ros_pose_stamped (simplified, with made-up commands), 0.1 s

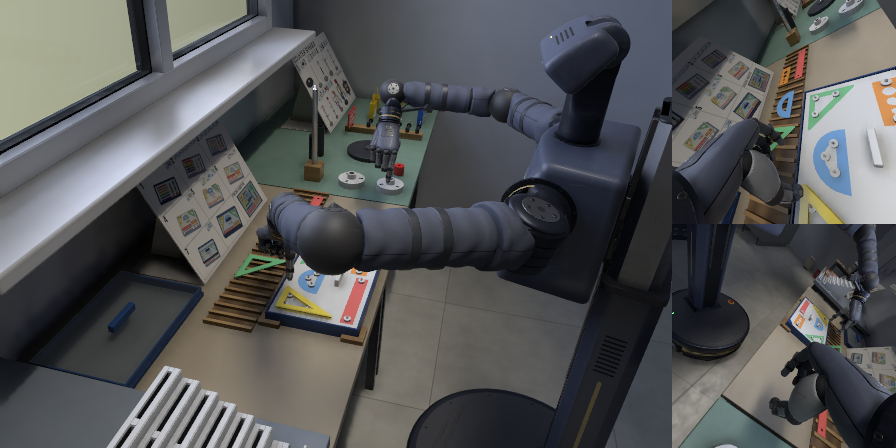R 520 -280 112, 0 0 -100, -34 94 0, 22, tips 15 21 124, 15 72 126, 6 43 74, -10 40 66, -22 39 60. L 559 183 73, -1 0 -100, -74 68 1, 44, tips 15 -7 125, 15 -87 125, 6 -44 74, -10 -40 66, -21 -39 60. Base. Camera -28 1054 816, 40 -75 -52, -87 -49 3
right_pose: {position: {x: 0.5200, y: -0.2805, z: 0.1125}, orientation: {x: 0.171, y: -0.985, z: 0.000, w: 0.000}}
right_gripper: {position: 0.0215}
right_thumb: {thumb_x: 0.0148, thumb_y: 0.0214, thumb_z: 0.1243}
right_index: {index_x: 0.0150, index_y: 0.0725, index_z: 0.1257}
right_middle: {middle_x: 0.0061, middle_y: 0.0434, middle_z: 0.0740}
right_ring: {ring_x: -0.0098, ring_y: 0.0402, ring_z: 0.0662}
right_little: {little_x: -0.0217, little_y: 0.0387, little_z: 0.0599}
left_pose: {position: {x: 0.5586, y: 0.1831, z: 0.0725}, orientation: {x: 0.401, y: -0.916, z: -0.001, w: 0.007}}
left_gripper: {position: 0.0435}
left_thumb: {thumb_x: 0.0153, thumb_y: -0.0069, thumb_z: 0.1247}
left_index: {index_x: 0.0154, index_y: -0.0868, index_z: 0.1252}
left_middle: {middle_x: 0.0061, middle_y: -0.0439, middle_z: 0.0745}
left_ring: {ring_x: -0.0095, ring_y: -0.0399, ring_z: 0.0663}
left_little: {little_x: -0.0212, little_y: -0.0393, little_z: 0.0596}
base: {forward: 0.0000, left: 0.0000, turn_left: 0.000}

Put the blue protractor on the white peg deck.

right_pose: {position: {x: 0.5198, y: -0.2805, z: 0.1121}, orientation: {x: 0.171, y: -0.985, z: -0.001, w: 0.000}}
right_thumb: {thumb_x: 0.0147, thumb_y: 0.0210, thumb_z: 0.1243}
right_index: {index_x: 0.0149, index_y: 0.0719, index_z: 0.1257}
right_middle: {middle_x: 0.0060, middle_y: 0.0436, middle_z: 0.0741}
right_ring: {ring_x: -0.0099, ring_y: 0.0409, ring_z: 0.0655}
right_little: {little_x: -0.0215, little_y: 0.0391, little_z: 0.0593}
left_pose: {position: {x: 0.5856, y: 0.1507, z: 0.0681}, orientation: {x: 0.507, y: -0.862, z: 0.005, w: 0.001}}
left_gripper: {position: 0.0443}
left_thumb: {thumb_x: 0.0153, thumb_y: -0.0067, thumb_z: 0.1247}
left_index: {index_x: 0.0154, index_y: -0.0871, index_z: 0.1252}
left_middle: {middle_x: 0.0060, middle_y: -0.0439, middle_z: 0.0746}
left_little: {little_x: -0.0211, little_y: -0.0394, little_z: 0.0596}
